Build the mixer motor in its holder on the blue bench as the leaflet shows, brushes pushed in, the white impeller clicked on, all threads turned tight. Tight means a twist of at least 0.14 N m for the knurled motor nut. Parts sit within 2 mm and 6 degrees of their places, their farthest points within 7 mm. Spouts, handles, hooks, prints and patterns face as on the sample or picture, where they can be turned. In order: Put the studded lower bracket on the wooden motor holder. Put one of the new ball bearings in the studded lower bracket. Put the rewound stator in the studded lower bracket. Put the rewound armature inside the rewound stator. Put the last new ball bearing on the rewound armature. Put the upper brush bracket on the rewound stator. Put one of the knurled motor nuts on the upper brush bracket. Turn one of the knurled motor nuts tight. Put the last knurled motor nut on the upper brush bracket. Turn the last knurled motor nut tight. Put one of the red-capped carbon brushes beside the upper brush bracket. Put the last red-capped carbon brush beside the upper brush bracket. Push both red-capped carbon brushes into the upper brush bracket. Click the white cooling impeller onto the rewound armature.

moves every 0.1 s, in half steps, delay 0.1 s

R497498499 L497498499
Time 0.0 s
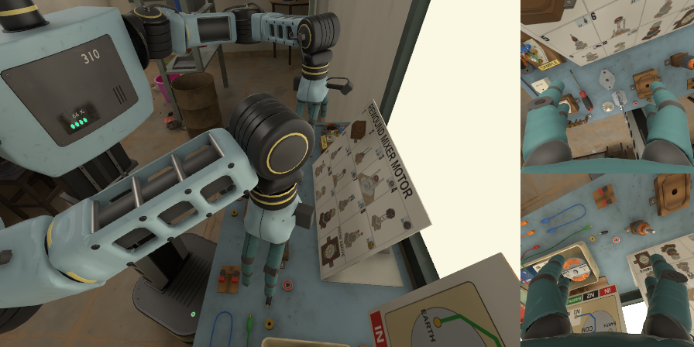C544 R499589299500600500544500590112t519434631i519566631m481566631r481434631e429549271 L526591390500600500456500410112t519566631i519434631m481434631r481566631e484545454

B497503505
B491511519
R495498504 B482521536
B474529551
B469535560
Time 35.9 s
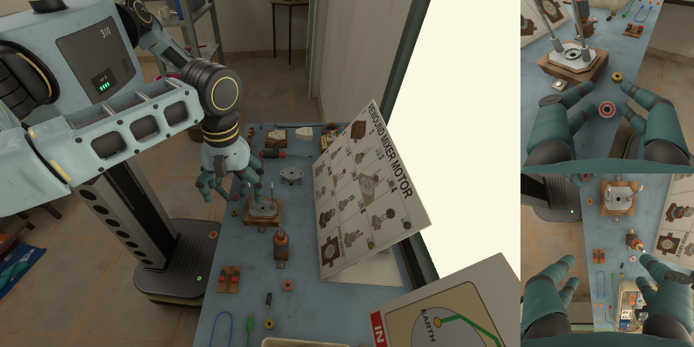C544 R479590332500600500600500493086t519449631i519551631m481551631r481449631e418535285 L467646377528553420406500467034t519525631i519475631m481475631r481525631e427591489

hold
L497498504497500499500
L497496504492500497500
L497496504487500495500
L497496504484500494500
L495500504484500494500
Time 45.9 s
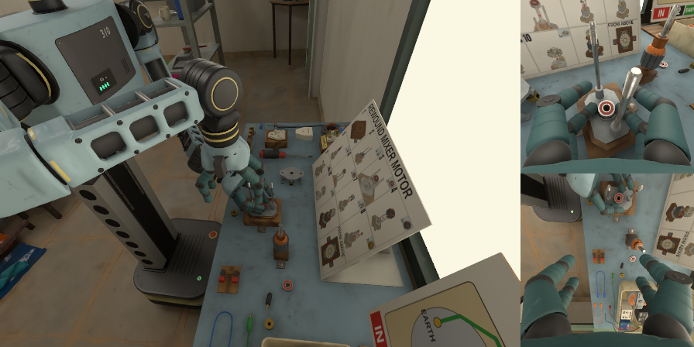C544 R479590331500600500600500493086t519449631i519551631m481551631r481449631e418535285 L490638361579546458453500412042t519529631i519471631m481476633r481521633e411603451

Lt500498500i500501500m500496499r500506498
hold
L501492502502496504500m500502500
L503484501504494509500r500499500
L504478500506492513500
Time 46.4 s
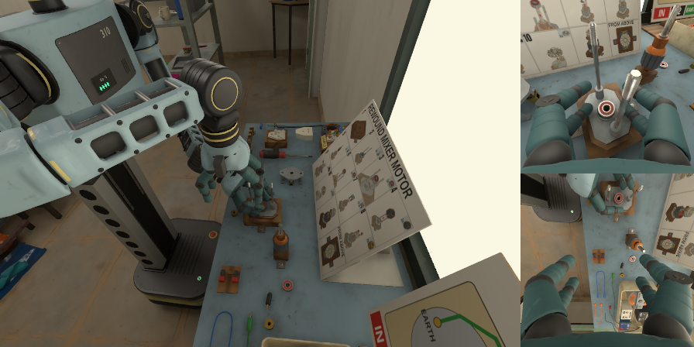C544 R479590331500600500600500493086t519449631i519551631m481551631r481449631e418535285 L490637361579546459454500411041t519528631i519471631m481471631r481529631e411603451

L503478501506492513500r500499500
L503482501504492509500
hold
L498494501501498502500
hold
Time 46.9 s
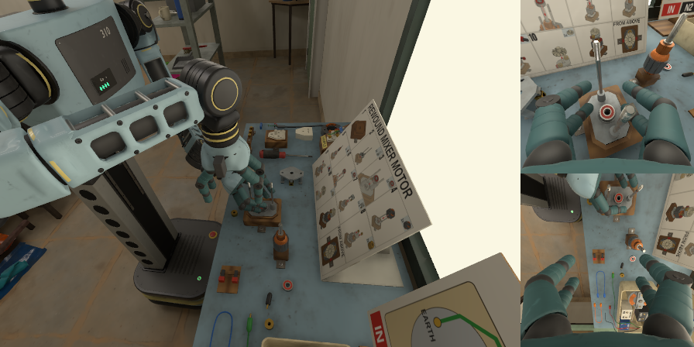C544 R479590331500600500600500493086t519449631i519551631m481551631r481449631e418535285 L491634361577553464458500409041t519528631i519471631m481472631r481529631e412602448

L498498501
hold
Lm500507500r500492500
Lm500513501r500488501
Lr500488501
Lm500513500r500487500
Lm500511499r500488499
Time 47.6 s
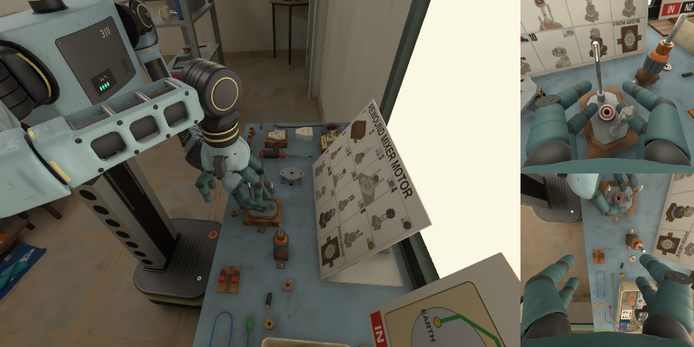C544 R479590331500600500600500493086t519449631i519551631m481551631r481449631e418535285 L491634361577553464458500409041t519528631i519471631m481481632r481520632e412602448

hold
hold
Lr500498500
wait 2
L497504504
L497516504
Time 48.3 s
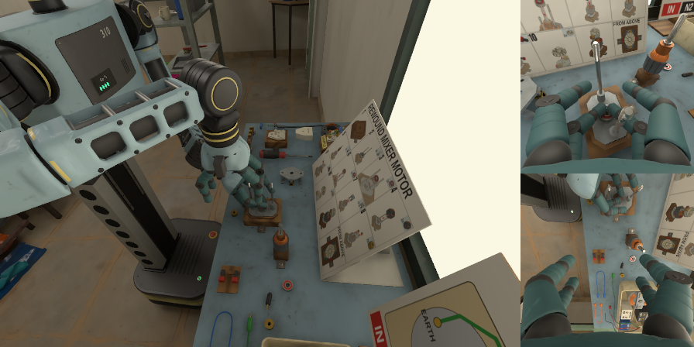C544 R479590331500600500600500493086t519449631i519551631m481551631r481449631e418535285 L491634361577553464458500409041t519528631i519471631m481492631r481508631e412602448

L497524504
L497524504
L498522501
L498524501m500501500
L499526503r500501500
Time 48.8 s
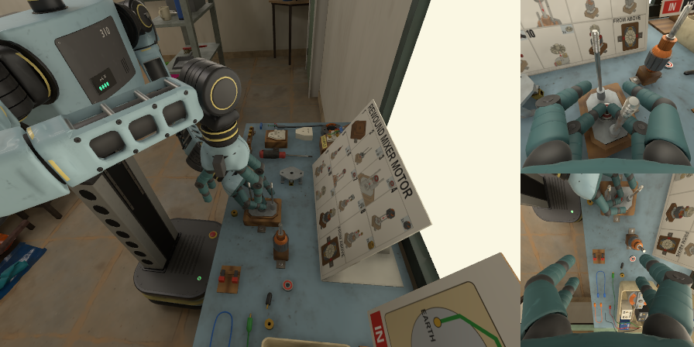C544 R478590332500600500600500493086t519449631i519551631m481551631r481449631e418535285 L491636361577552464458500409041t519528631i519471631m481491631r481508631e412602447

L499528503m500502500r500502500
L499528503502500504500
L499530503r500503501
hold
L499528503
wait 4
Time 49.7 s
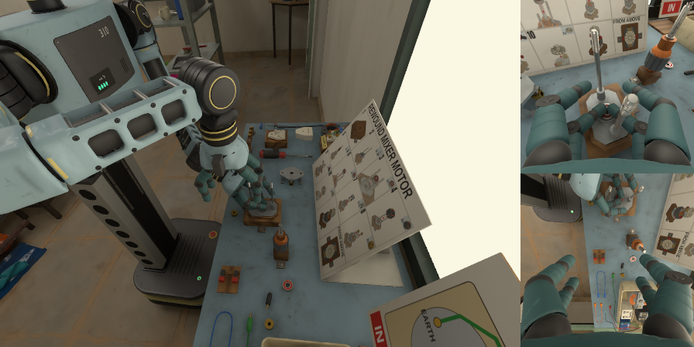C544 R478590332500600500600500493086t519449631i519551631m481551631r481449631e418536285 L491636361578551464458500409041t519528631i519471631m481492631r481508630e412602447

L500492500m500501500r500500501
L498478501m500499500r500499500
L498444501t500502500i500498500m500498500r500502500
L497408504t500507500i500493500m500490500r500511500e506498504
L494384505t500505500i500495500m500479500r500522500e511496499
L495378504t500501500i500499500e516494492
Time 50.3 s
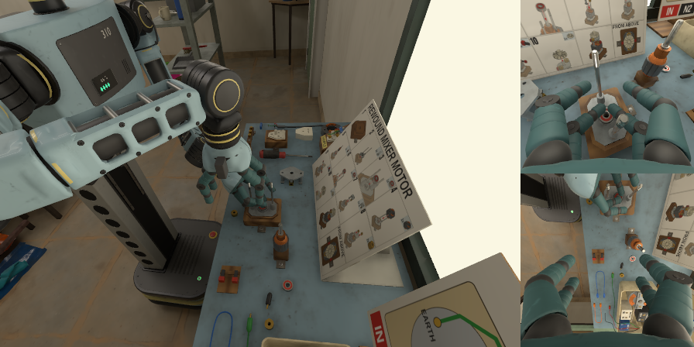C544 R479590331500600500600500493086t519449631i519551631m481551631r481449631e418536285 L491630360577553464458500409044t519530631i519470631m481489631r481510631e412602447

L499390503t500497500i500503500e516492488
L501412502i500503500e515492486
L499442503
hold
hold
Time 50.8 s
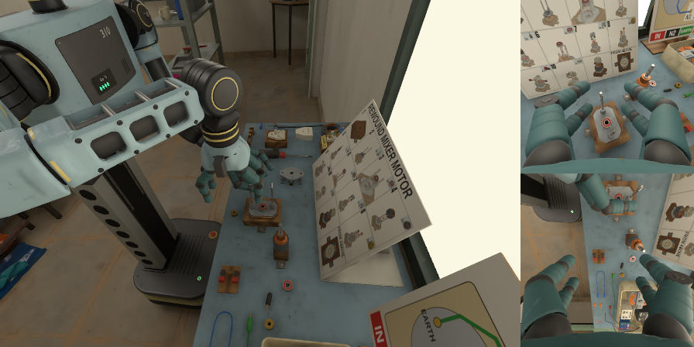C544 R479590331500600500600500493086t519449631i519551631m481551631r481449631e418535285 L491610361577553464458500409045t519530631i519469631m481471631r481529631e414601446

hold
hold
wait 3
L501498502501500497500
L507492501503504492500
L522480496509512476500
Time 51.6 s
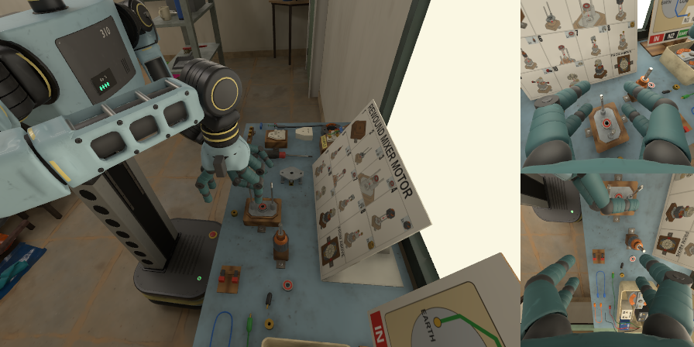C544 R479590331500600500600500493086t519449631i519551631m481551631r481449631e418535285 L491609361577553464458500409044t519530631i519470631m481470631r481530631e414601446

L539462493515522457500
L554444488525532435500e545490530
L565426483535542415500e558486539
L564412476548554395500e570478549
L555406472562564378500e584468560
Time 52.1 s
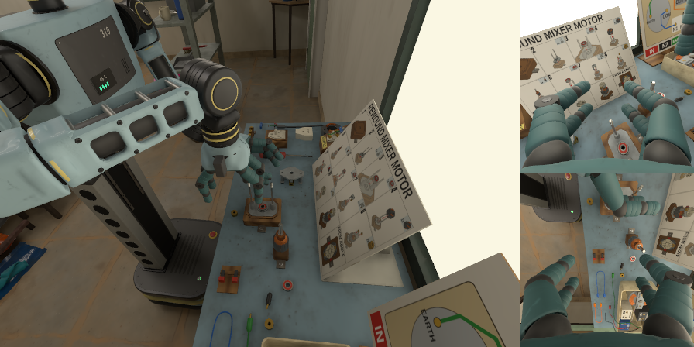C544 R479590331500600500600500493086t519449631i519551631m481551631r481449631e418535285 L499601358584533457449525418044t519530631i519470631m481470631r481530631e421600450

L542414471577572364500e593456569
L525434477592578354500e597442578
L513470494605584348500
L508512523619588349500
L516558566631590351500
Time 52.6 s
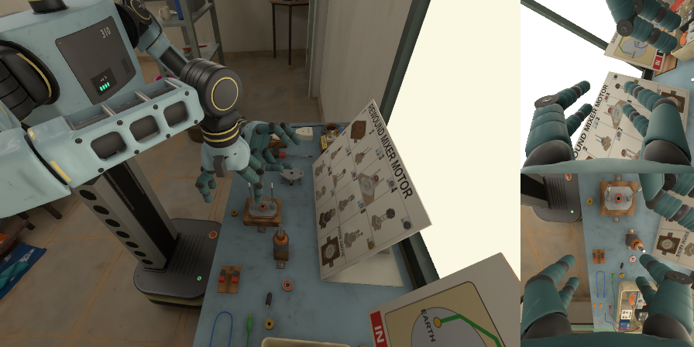C544 R479590331500600500600500493086t519449631i519551631m481551631r481449631e418535285 L507584352565493424479594473044t519530631i519470631m481470631r481530631e438591463

L533594621641590362500
L555614686646588378500e560386593
L577612751649584398500e543384590
L588592806649576423500e529388584
L586560844644566445500
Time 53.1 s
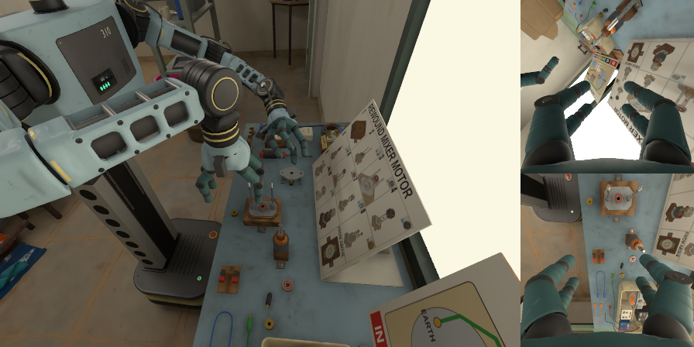C544 R479590331500600500600500493086t519449631i519551631m481551631r481449631e418535285 L515604380517546413575551542044t519530631i519470631m481470631r481530631e454566485

L570522863635554467500
L548486858622542486500
L523458832606530503500
L500442790587520512500
L485438739569512516500
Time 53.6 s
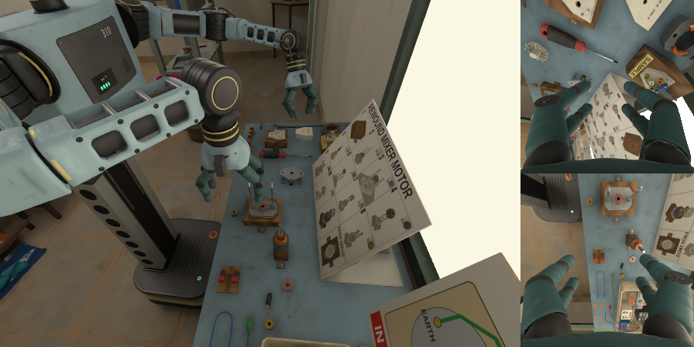C544 R479590332500600500600500493086t519449631i519551631m481551631r481449631e418535285 L527608442510593465594502534044t519530631i519470631m481470631r481530631e453551498

L478446681552506515500
L481458622535502514500
L486476569
L490488531
hold
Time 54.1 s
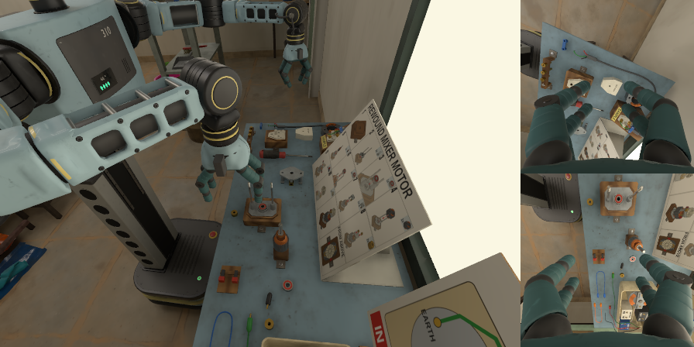C544 R479590332500600500600500493086t519449631i519551631m481551631r481449631e418535285 L524599479500600498595500530044t519530631i519470631m481470631r481530631e450542503

hold
hold
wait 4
L496498497
hold
hold
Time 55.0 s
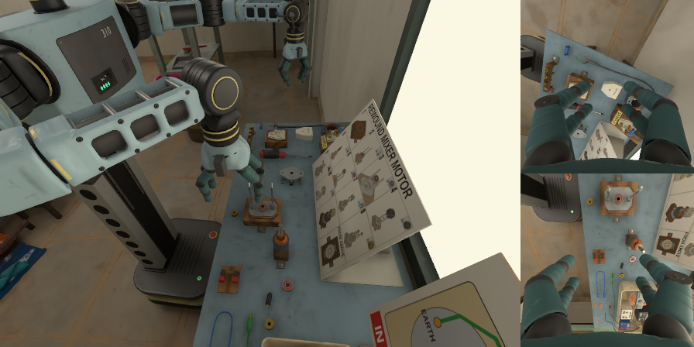C544 R479590332500600500600500493086t519449631i519551631m481551631r481449631e418535285 L524599480500600500595500530044t519530631i519470631m481470631r481530631e450542503

hold
hold
B506504492
B517512476
B530520459
B538525448
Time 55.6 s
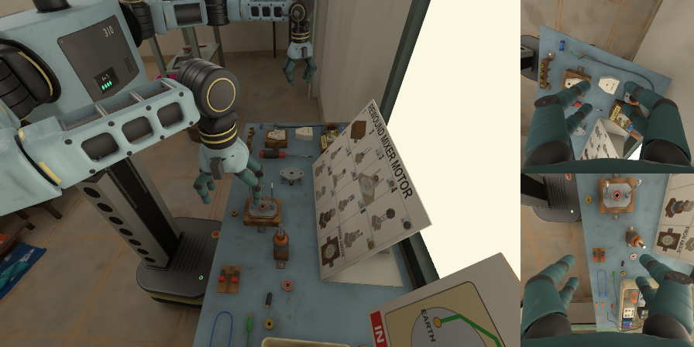C544 R479589329501600500599499488086t519449631i519551631m481551631r481449631e418535285 L531598474500600500597500525044t519530631i519470631m481470631r481530631e457542502

B540526446
B535523453
B524516467
B510507485
hold
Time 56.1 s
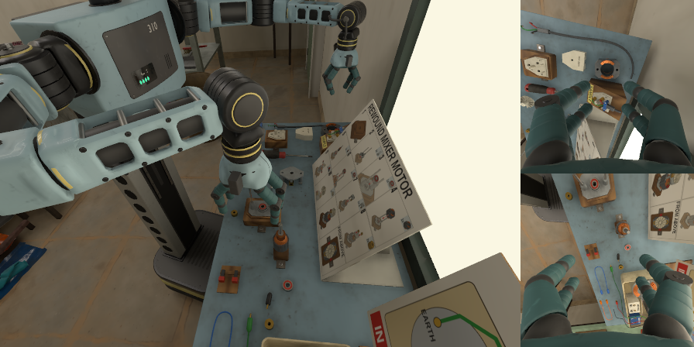C544 R487591321499600499596501472086t519449631i519551631m481551631r481449631e416535288 L562600456499600500600501509044t519530631i519470631m481470631r481530631e493542495

hold
hold
hold
hold
hold
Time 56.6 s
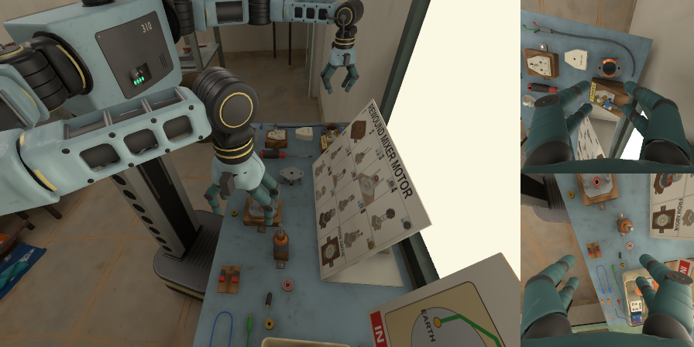C544 R485590321500600500596500472086t519449631i519551631m481551631r481449631e416535288 L560599456500600500600500509044t519530631i519470631m481470631r481530631e493542494

hold
hold
hold
hold
hold
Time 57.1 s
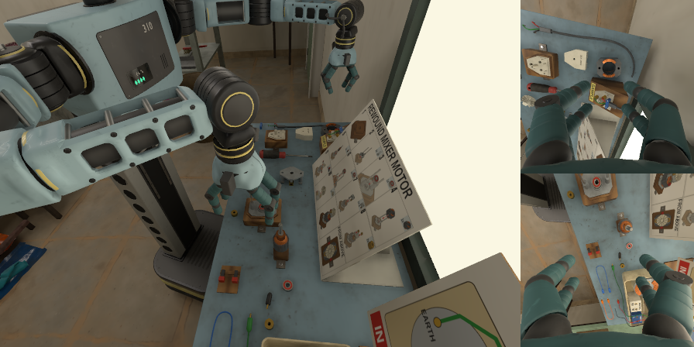C544 R485590321500600500596500472086t519449631i519551631m481551631r481449631e416535288 L560598456500600500600500509044t519530631i519470631m481470631r481530631e493542495

R479500488 L498522501t500512500i500489500m500488500r500512500
R453498476 L498546501t500524500i500477500m500476500r500524500
R420498458 L499582503t500523500i500477500m500477500r500523500
R399500446 L501610502
R401502445 L501632502
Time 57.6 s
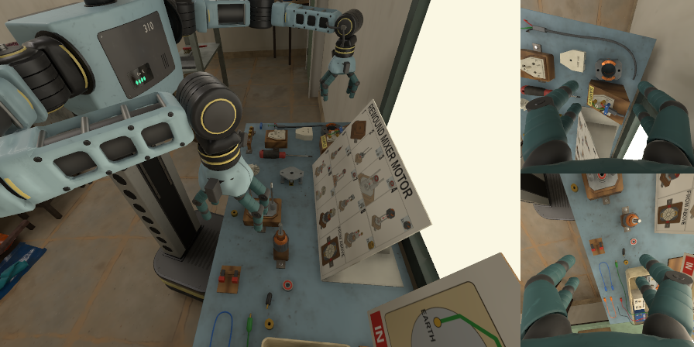C544 R478590317500600499596499472086t519449631i519551631m481551631r481449631e410536286 L561607456499600500600501509085t519552632i519450632m481450631r481550631e494544494

R416502454 L502636504m500497500r500503500
R446500470501500502500 L502620504
L502596504
L501560502
L499530503
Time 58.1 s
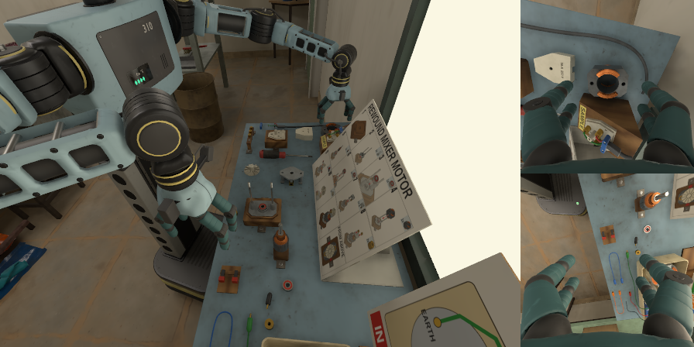C544 R466590309500600500596500472086t519449631i519551631m481551631r481449631e393536284 L561630457499600500600501509093t519554631i519446631m481446631r481554631e494554488

hold
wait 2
R496500502
hold
L498502501
L498514501
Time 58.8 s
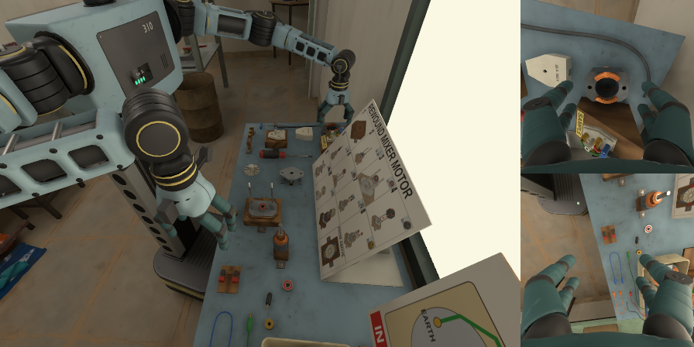C544 R465590309500600500596500472086t519449631i519551631m481551631r481449631e393536284 L561633457500600500600500509093t519554631i519446631m481445631r481554631e494555487

L498528501499502498500
L498540501
L498544501
L496544500
L498540501
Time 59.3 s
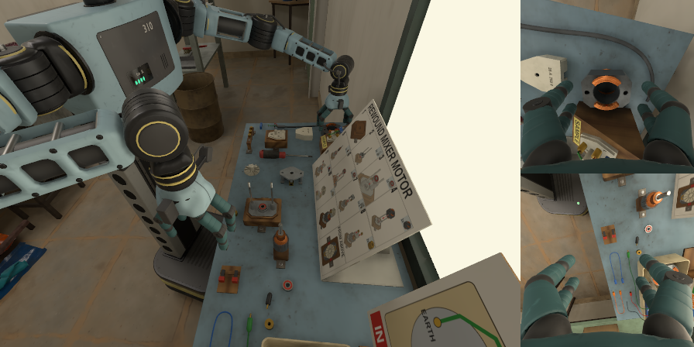C544 R465590309500600500596500472086t519449631i519551631m481551631r481449631e393536284 L561639457500600500600500509093t519554631i519446631m481445631r481554631e494558485

L496528502
hold
hold
R498498501
hold
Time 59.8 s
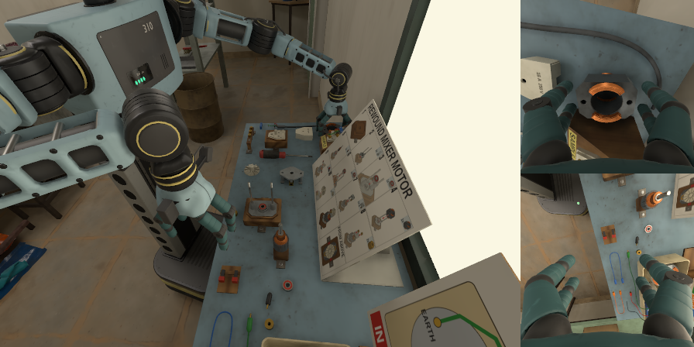C544 R465590309500600500596500472086t519449631i519551631m481551631r481449631e393536284 L561644457500600500600500509093t519554631i519446631m481445631r481554631e494560482

hold
Lt500496500i500504500m500505500r500495500
hold
Lt500496500m500505500r500495500
Lt500496500i500504500m500505500r500495500
Lt500496500i500504500m500505500r500495500
Lt500496500i500504500m500505500r500495500
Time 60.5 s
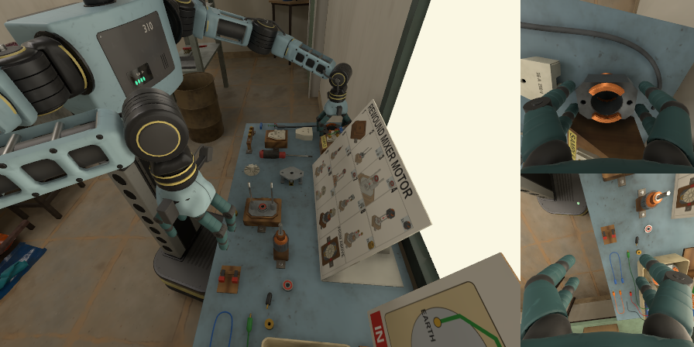C544 R465590309500600500596500472086t519449631i519551631m481551631r481449631e393536284 L561644457500600500600500508084t519550631i519450631m481451631r481549631e494560482

Lt500496500i500504500m500505500r500495500
Lt500495500i500504500m500501500r500495500
Li500504500r500499500
Lt500496500i500506500m500508500r500493500
Lt500485499i500524498m500526498r500476498
Lt500475497i500540493m500541492r500460492
L498490501t500471495i500544490m500546489r500455489
L497474499
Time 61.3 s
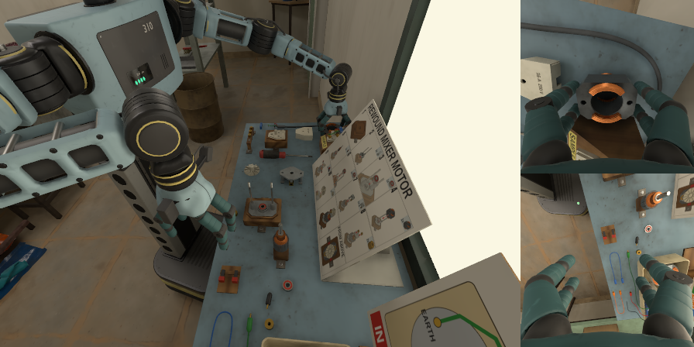C544 R465590310500600500596500472086t519449631i519551631m481551631r481449631e393536284 L561644457500600500600500508072t519543631i519456631m481455631r481543631e494560482

L497456499r500456488
L497442499
L496448500
L496460502
hold
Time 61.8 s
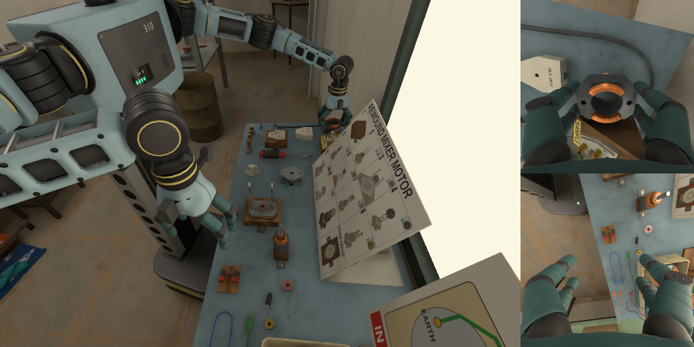C544 R465590310500600500596500472086t519449631i519551631m481551631r481449631e393536284 L561637457500600500600500509071t519543631i519456631m481456631r481543631e494557486

L498486501
hold
hold
hold
hold
L496472500
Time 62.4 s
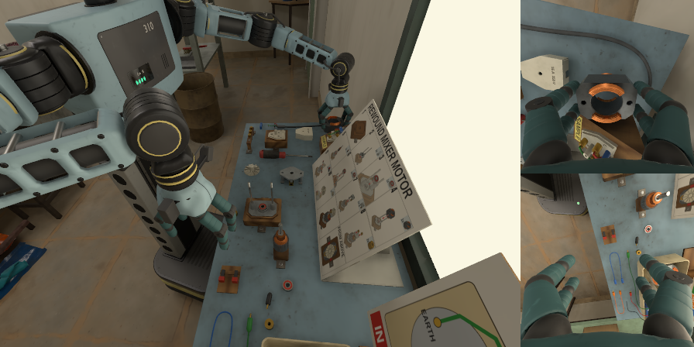C544 R465590310500600500596500472086t519449631i519551631m481551631r481449631e393536284 L561635457500600500600500509071t519543631i519456631m481456631r481543631e494556487

L495446498
L492410493
L485384483500502500500
L467382458
L448394432500504500500
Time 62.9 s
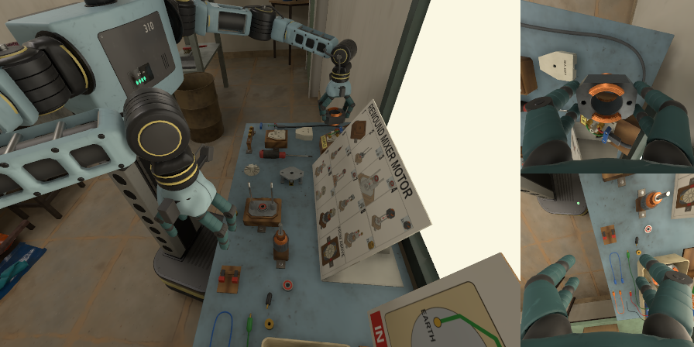C544 R466590310500600500596500472086t519449631i519551631m481551631r481449631e393536284 L560623455501600500600499508071t519543631i519456631m481456631r481543631e494552491

L429422407501504502500
L417446391501506502500
L408466382501506502500
L407476378500506500500e516496468
L406480376500508500500e517498461
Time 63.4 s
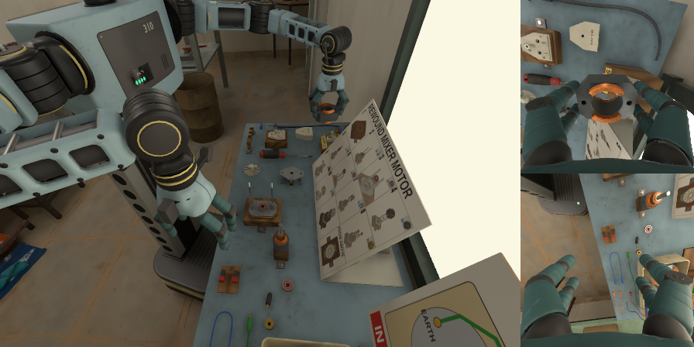C544 R465590309500600500596500472086t519449631i519551631m481551631r481449631e393536284 L547610437500600500600500505071t519543631i519456631m481456631r481543631e494548493

L406480376e522498448
L406480376499508503500
L406480376
L406480376498506501500
L407480378498506501500
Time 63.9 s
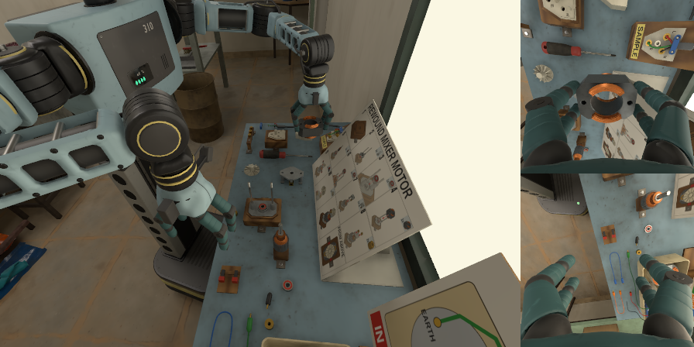C544 R465590309500600500596500472086t519449631i519551631m481551631r481449631e393536284 L529607412500600501600500501071t519543631i519456631m481456631r481543631e497548483

L407480378500508500500
L407480378498508501500
L408480380500508500500
L408480380498506501500
L408480380498506501500
